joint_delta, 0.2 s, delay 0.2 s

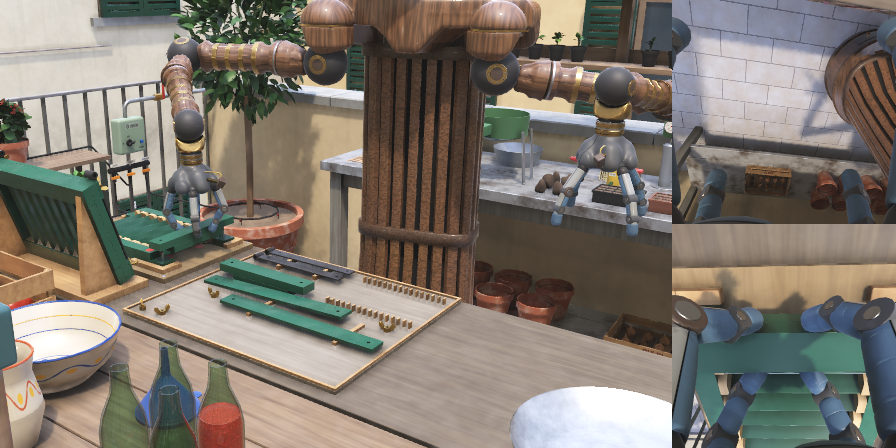R joints 91 92 -112 128 80 -72 98, 435 -473 92, -2 2 -100, 50 -87 -3, 60, tips 0 -39 178, 37 -3 178, -3 40 177, -41 3 178. L joints 105 81 -83 130 88 -101 154, 395 549 244, 0 0 -100, 63 -77 0, 195, tips 0 110 179, 110 0 179, 0 -110 179, -110 0 179. Torso joints 394. Base. Camera 2085 582 728, -89 -35 -31, -37 93 1

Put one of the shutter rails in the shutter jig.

R508496494508480509497485t500513495i485513494m513485494r515486494 B500500500
